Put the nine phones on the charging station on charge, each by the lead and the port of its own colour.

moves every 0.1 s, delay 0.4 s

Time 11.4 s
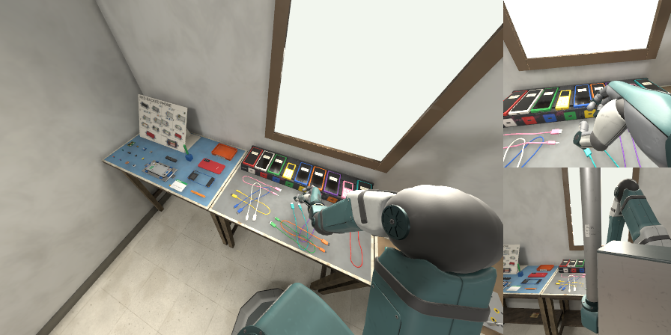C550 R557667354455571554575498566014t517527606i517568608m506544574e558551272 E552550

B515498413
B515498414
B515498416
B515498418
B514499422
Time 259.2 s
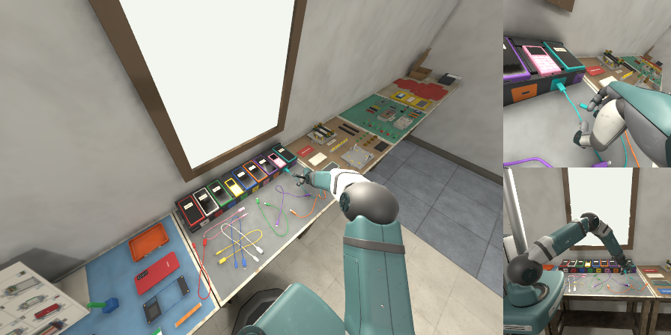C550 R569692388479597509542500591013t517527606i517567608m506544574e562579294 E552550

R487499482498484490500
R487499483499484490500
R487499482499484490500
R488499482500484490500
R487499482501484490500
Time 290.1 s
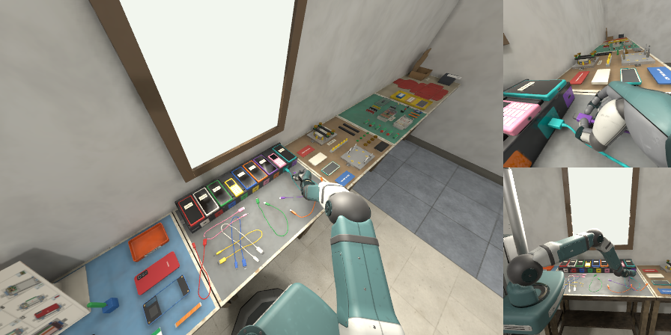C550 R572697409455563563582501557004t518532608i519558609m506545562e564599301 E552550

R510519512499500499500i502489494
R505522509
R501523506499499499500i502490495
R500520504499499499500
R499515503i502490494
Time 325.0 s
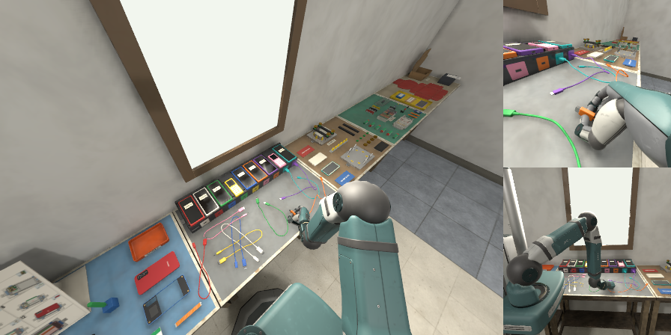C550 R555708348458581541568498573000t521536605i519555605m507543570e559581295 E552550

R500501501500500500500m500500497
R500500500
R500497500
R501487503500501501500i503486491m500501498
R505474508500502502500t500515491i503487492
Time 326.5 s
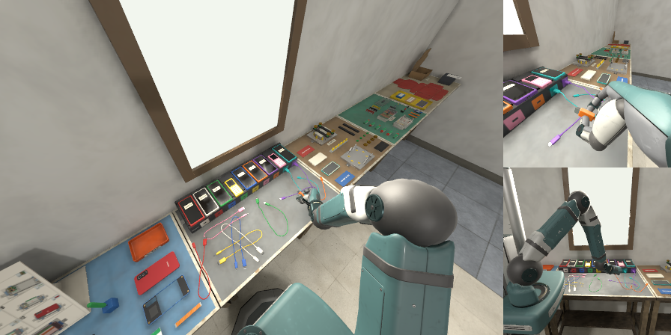C550 R564672362458577548575499566000t519536606i519555607m507545562e560556277 E552550

R508447513502502501500
R507446511501502501500
R506446510501502501500
R506446510
R506446510501501501500
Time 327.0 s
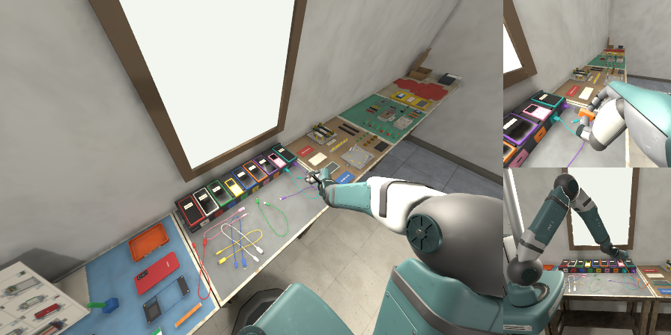C550 R569645370459574553578499563000t519536606i519555607m507545562e559544263 E552550

R507446510501502501500
R507446510502502501500t501507497m500500501
R506446510
R506446510501501500500
R505450509501501501500
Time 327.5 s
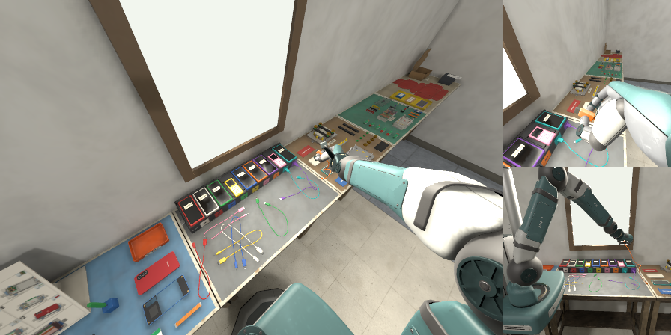C550 R572616375459573555580499560000t519536606i519555607m507545562e558538251 E552550

R503470505
R501489501t501509495i502492495
Rt500508496i501493496
Rt500507497i501494497
hold
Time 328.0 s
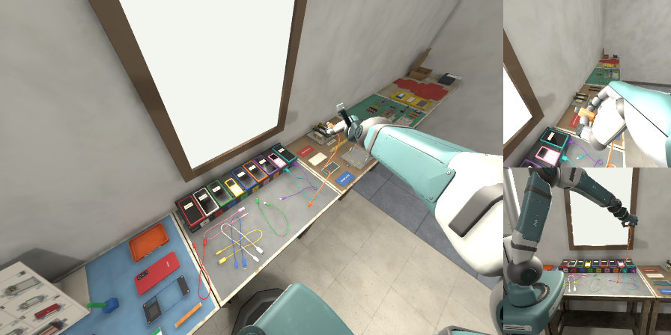C550 R575592380459571558581499559000t519536606i519555607m507545563e557537247 E552550

hold
R501501500500500500500i501494496
hold
hold
R500500500
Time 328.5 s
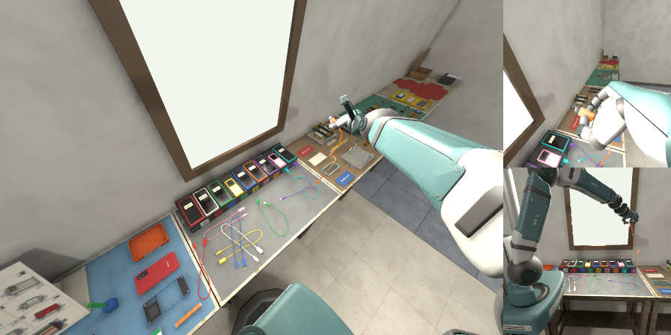C550 R575592380460571558581499558000t519536606i519555607m507545563e557537246 E552550

hold
hold
B497500500
B487500500
B472500500
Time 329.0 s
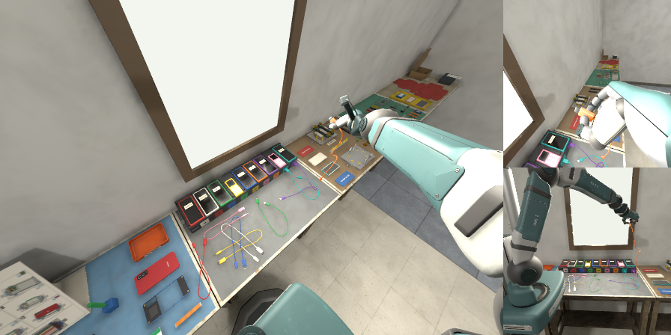C550 R575592380460571558581499558000t519536606i519555607m507545563e557537247 E552550

B457500500
B446500500
B441500500
B441500500
B447500500
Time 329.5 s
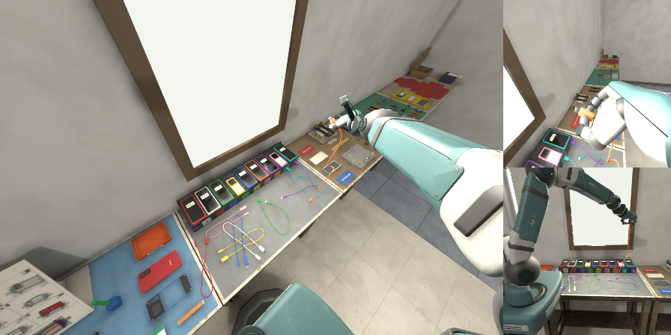C550 R575592380459571557581499559000t519536606i519555607m507545563e555537244 E552550

B458500500
B472500500
hold
hold
hold
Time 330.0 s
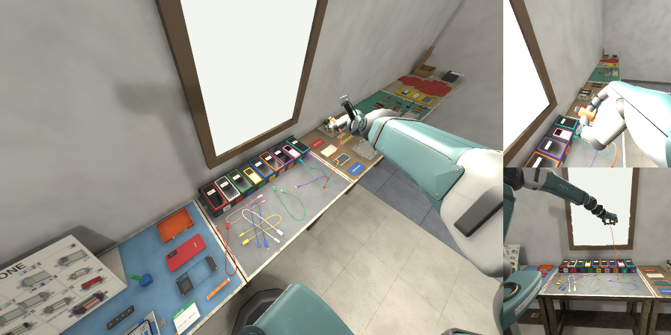C550 R575592380460571558581499558000t519536606i519555607m507545563e557537246 E552550

hold
hold
Rt501506497
hold
hold
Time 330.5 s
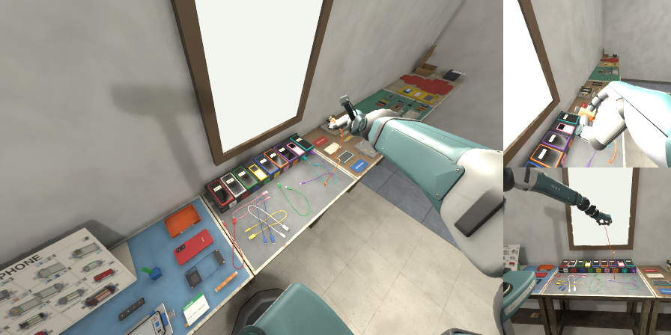C550 R575592380460571558581499558000t519536606i519555607m507545563e557537246 E552550

hold
Rt500508497i501493496
hold
hold
hold
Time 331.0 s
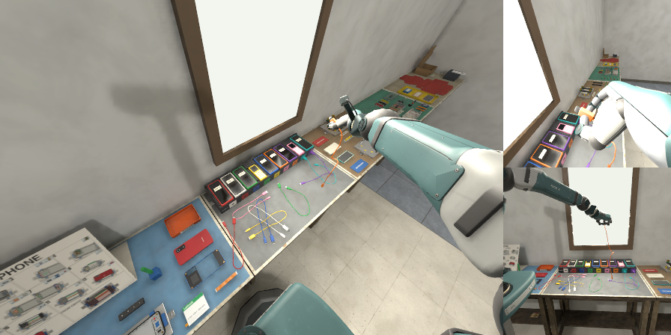C550 R575592380460571558581499558000t520536606i519555607m507545563e557537247 E552550

hold
hold
hold
hold
hold
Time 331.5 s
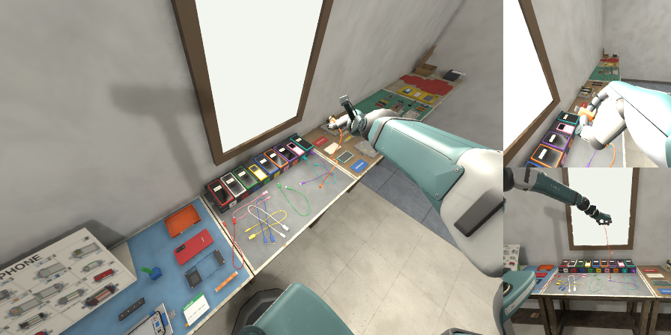C550 R575592380460571558581499558000t520537606i519555607m507545563e557537247 E552550

hold
hold
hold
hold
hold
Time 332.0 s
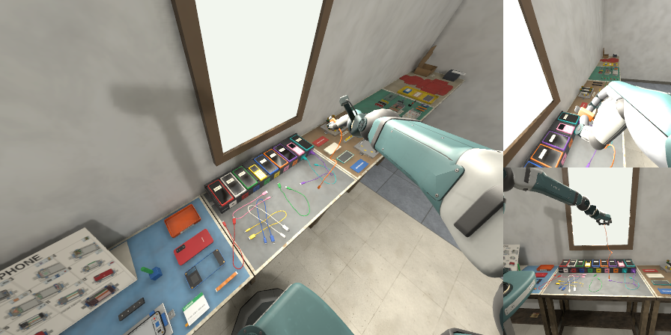C550 R575592380460571558581499558000t520537606i519555607m507545563e557537247 E552550

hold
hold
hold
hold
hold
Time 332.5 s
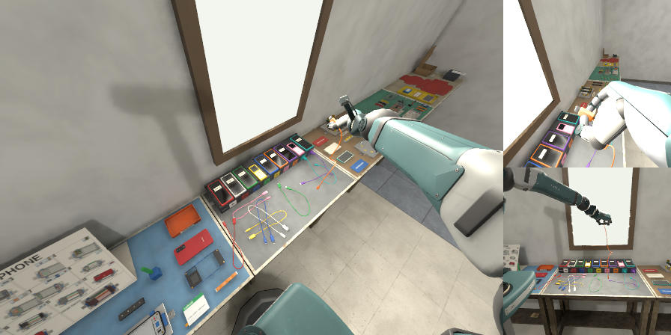C550 R575592380460571558581499558000t520537606i519555607m507545563e557537247 E552550

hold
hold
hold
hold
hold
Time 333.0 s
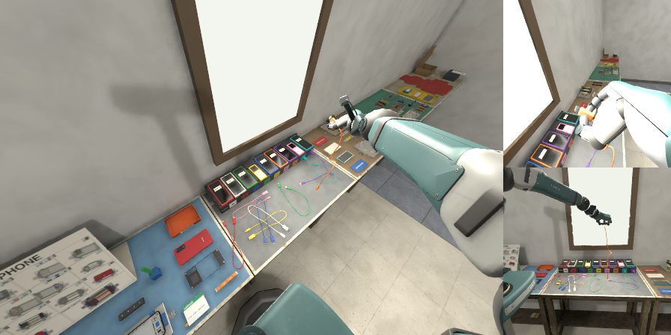C550 R575592380460571558581499558000t520537606i519555607m507545563e557537247 E552550

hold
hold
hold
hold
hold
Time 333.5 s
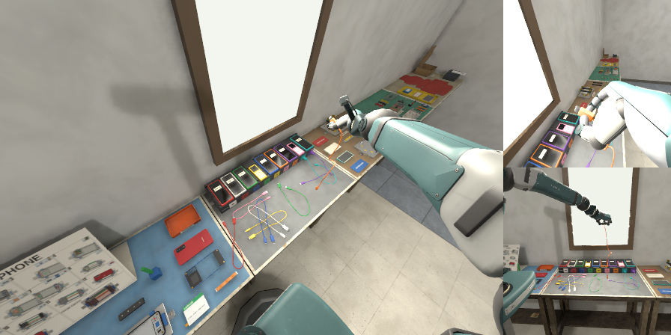C550 R575592380460571558581499558000t520537606i519555607m507545563e557537247 E552550

R493505507500499500500
R486510515500497500500
R483513519500496500500t501506497
R483513519500497500500
R483512518501497500500
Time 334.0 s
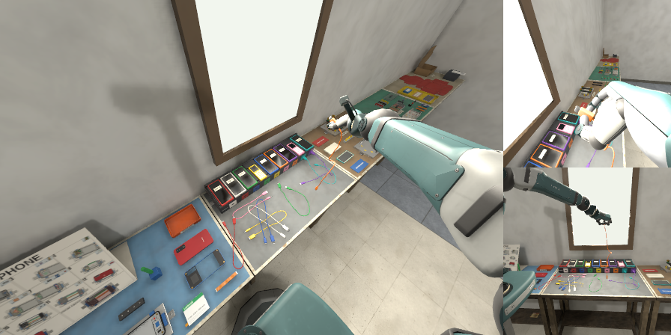C550 R575592380459571558581499559000t520537606i519555607m507545563e557537248 E552550

R482511518501497500500
R482512518500497500500
R482512518500497500500
R483512518500497500500
R483512518501497500500
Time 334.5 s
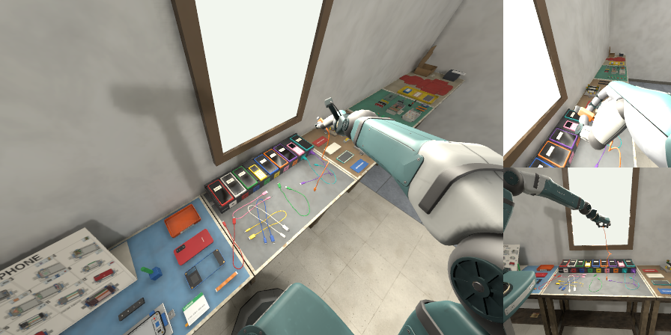C550 R565599391456571555577499564000t521536606i519555607m507545563e557541257 E552550

R483513518501497500500
R485515516501497500500
R491520509
R499524500500500500500
R509520487500502500500
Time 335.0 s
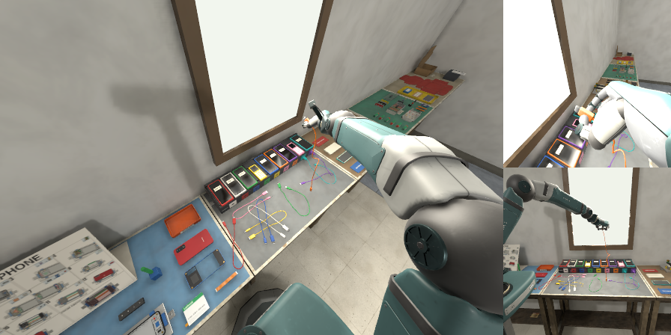C550 R556606400453571553573498568000t521536606i519555607m507545563e555547266 E552550

R518515476500503500500
R523511470500504500500
R524512469500504500500
R525520469500505500500
R527529468499505500500
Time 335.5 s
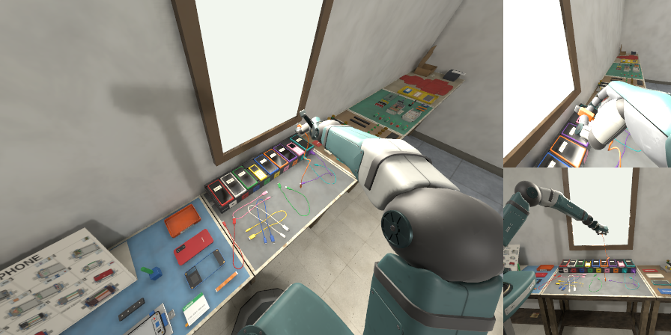C550 R556615399453571553573498568000t521536606i519555607m507545563e556547267 E552550

R527534469499505500500
R526537470500505500500t500507497i502492496
R526539471500506500500i502493496
R528539473500506500500t500508496i502492495
R531540480499506500500t500510495i501490493
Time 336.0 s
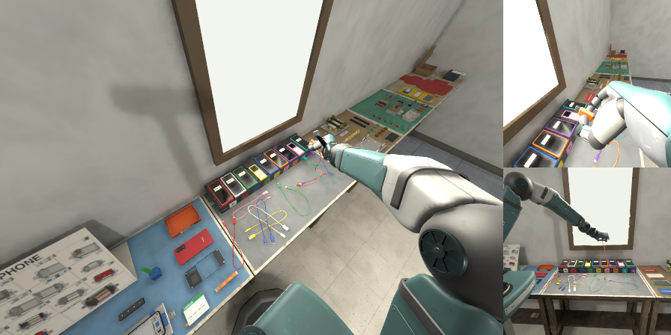C550 R569626383457571557579498562000t521536606i519555607m507545563e559543261 E552550

R533540491499506500500t500506497i500493495
R536539506500506500500
R537535517500505500500i500493496
R537533523500505500500t500507497i501493496
R535532526500504500500t501509496i502492495
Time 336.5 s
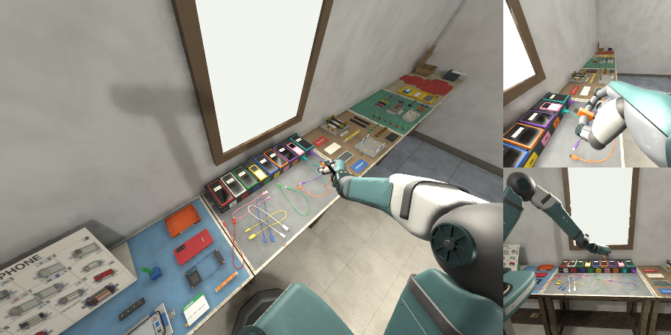C550 R585648371464571561585499552000t520536607i520555607m507545563e565547266 E552550

R529536528500503499500t501510495i502490494
R521540528t501512494i502489493
R508544527501500500500t501513493i501487491
R496545527501498500500t501515492i502486491
R488544527500497500500i503487491
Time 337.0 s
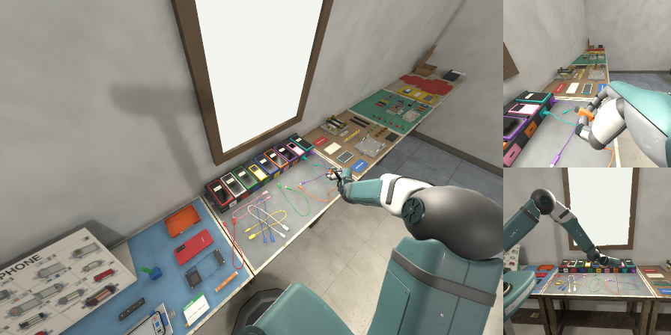C550 R602666382469571563589499545000t521536607i521555607m507545563e575564281 E552550

R484541527500496500500
R480532527500495499500
R478525527500495499500
R477519527499495499500
R476518528499495499500
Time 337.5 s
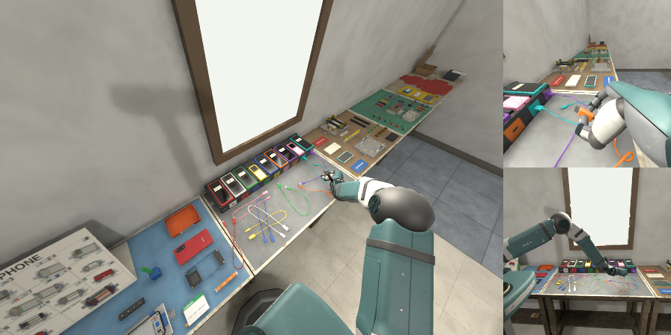C550 R602687395467571562588499548000t521537607i519555607m507545563e577587294 E552550

R477517528499495499500
R477516527499495499500
R482513521
R487510515500498500500
R492508510t501513493i503488492
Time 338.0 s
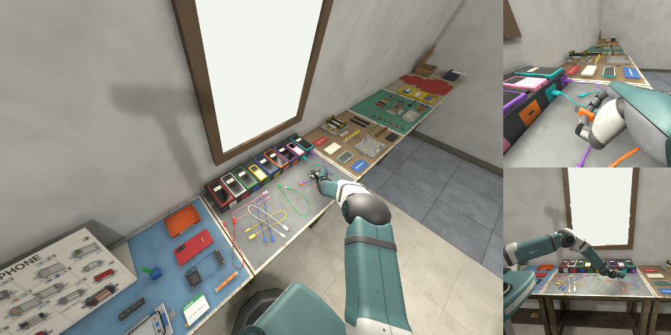C550 R589701411462573557582498557000t521537607i519555607m507545563e571605300 E552550

R494506507501499500500t500508496i502491495m500500499
R497504503t500506497i501494496
hold
R500500500500500500500
Rm500500501
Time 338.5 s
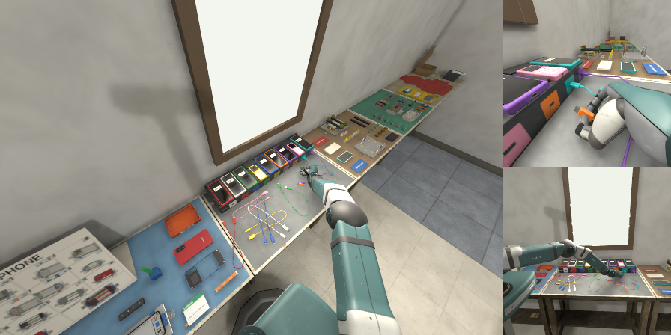C550 R583706418460573555580499560000t521537607i519555607m507545563e568617302 E552550

hold
hold
hold
R500499500
hold
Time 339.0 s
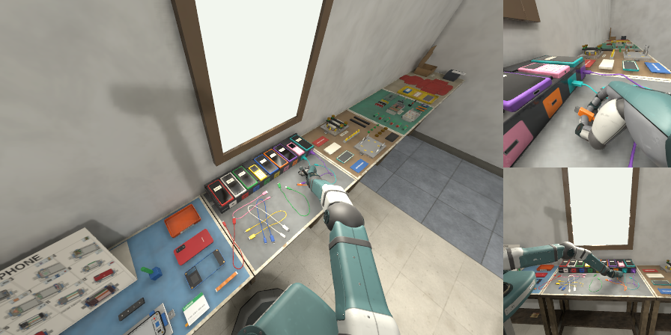C550 R582707419460573555580498560000t521536607i519555607m507545563e568618302 E552550

R500499500
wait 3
Rt500503498i501497498
Rt500501500i500499500
Rt500498500i500502500
Rt500496500i499504500
Rt499490500i498512500m500499503
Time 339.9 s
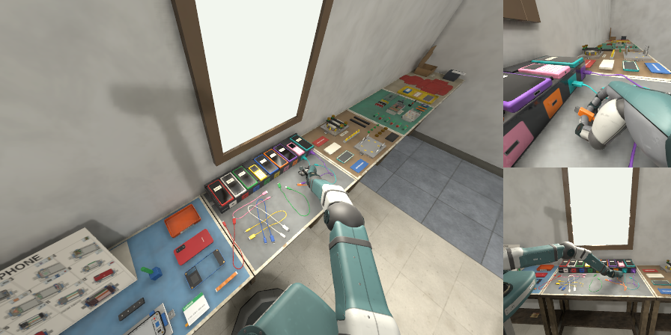C550 R582707419460573555580498560000t521536607i519555607m507545563e568617302 E552550

Rt498489501i499512500m500499506
Rt498494501i499508501
Rt498499499i500502500m499500506
R500499500m499500505
R500498500m500499505
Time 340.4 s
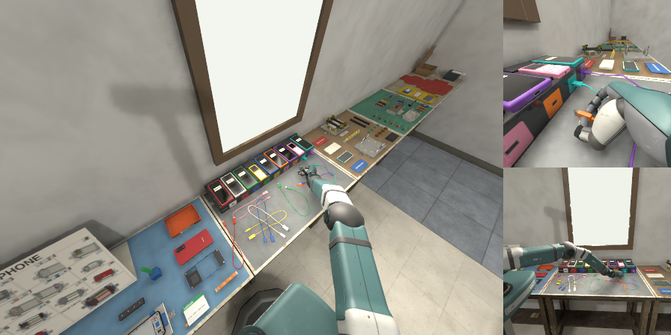C550 R582707419460573555580498560013t520527607i517566607m507544566e568617302 E552550

hold
hold
hold
R499494502
R497490503500499500500
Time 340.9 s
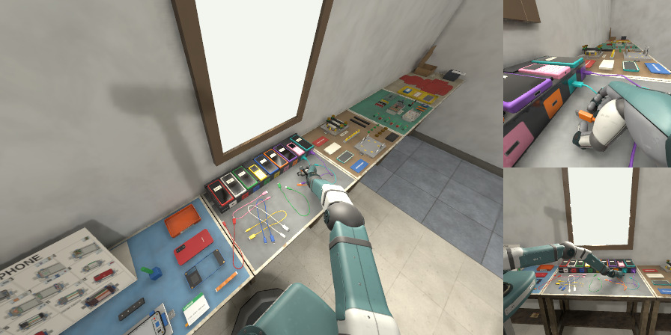C550 R582706419460573555580498560015t518526606i517568607m506544573e568617302 E552550

R494491500
R492496496500499500500
R492499495500499500500
R493502495
R494502495500499500500
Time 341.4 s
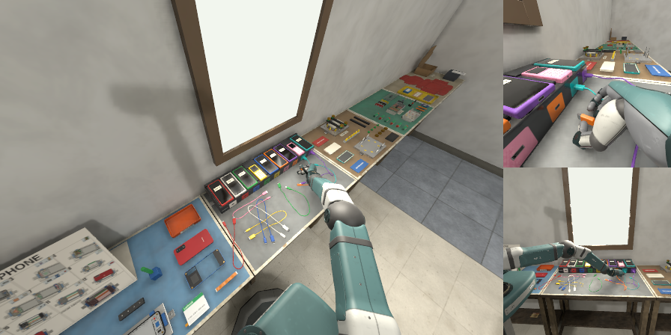C550 R580703419459573555579498561015t518526606i517568607m506543574e568615302 E552550

R494501496
R494501496
R494501496500499500500i499500501
R495502496
R495503496
